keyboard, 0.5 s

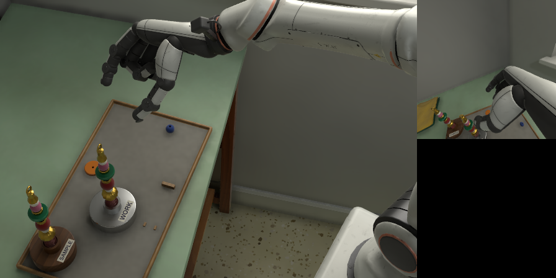R -145 864 737, -56 71 -43, -61 0 79, 52, tips 21 16 177, 22 118 178, 9 62 106, -14 57 93, -30 55 85. Base. Camera 1144, 0 80 59, 100 0 0

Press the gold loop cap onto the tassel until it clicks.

> d3 r6 w7 k3 e2 j4 x1
